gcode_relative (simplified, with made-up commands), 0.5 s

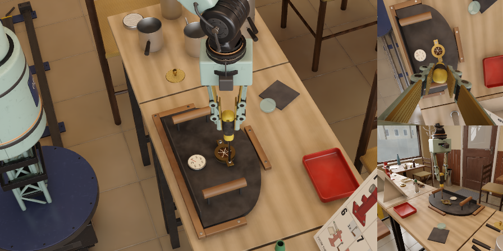R 616 -544 212, 0 0 -100, 93 -36 0, 31. Camera 283 -1513 1411, 15 63 -76, 95 -30 -6

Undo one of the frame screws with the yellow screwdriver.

G91 G1 X0.6 Y0.0 Z8.8 A-0.1 B0.0 C22.0 S19.8
